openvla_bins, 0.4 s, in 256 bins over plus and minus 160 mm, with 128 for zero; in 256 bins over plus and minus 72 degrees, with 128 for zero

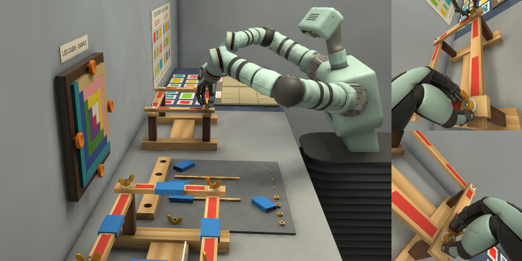R 53 -197 1899, 1 94 33, -100 -2 6, 23, tips 11 21 105, 18 56 105, 4 58 106. L 37 -99 1620, 1 94 34, 56 28 -78, 23, tips 14 -21 105, 17 -57 105, 4 -56 105. Base. Camera 625, 0 -94 -33

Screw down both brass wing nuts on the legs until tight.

126 128 128 128 183 147 30 130 129 128 128 128 128 128 128 128 128 128 129 127 173 150 24 127 126 127 128 129 128 128 128 128 128 128 128
